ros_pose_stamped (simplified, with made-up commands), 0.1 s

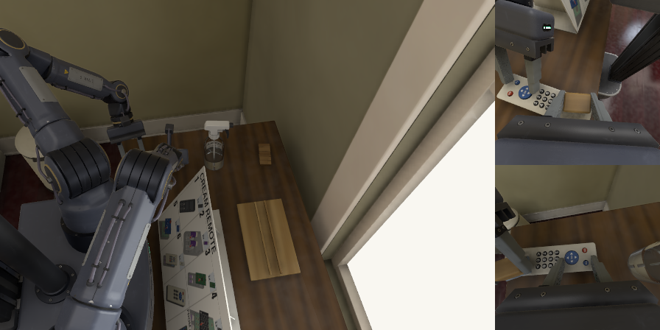R 264 413 39, 5 58 -81, 100 -8 0, 50. L 145 418 48, 12 -60 -79, -98 -18 -1, 47. Base. Camera 284 -317 1069, 18 53 -83, 97 -22 7
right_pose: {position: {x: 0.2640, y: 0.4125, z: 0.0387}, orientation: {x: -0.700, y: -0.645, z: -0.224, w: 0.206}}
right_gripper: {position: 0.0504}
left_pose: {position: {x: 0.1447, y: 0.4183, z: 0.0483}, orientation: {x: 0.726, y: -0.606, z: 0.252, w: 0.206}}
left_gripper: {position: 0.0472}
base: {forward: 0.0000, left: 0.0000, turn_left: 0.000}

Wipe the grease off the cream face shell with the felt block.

right_pose: {position: {x: 0.2630, y: 0.4114, z: 0.0333}, orientation: {x: -0.701, y: -0.646, z: -0.222, w: 0.204}}
right_gripper: {position: 0.0505}
left_pose: {position: {x: 0.1423, y: 0.4338, z: 0.0457}, orientation: {x: 0.726, y: -0.606, z: 0.251, w: 0.207}}
left_gripper: {position: 0.0378}
base: {forward: -0.0001, left: 0.0001, turn_left: 0.000}
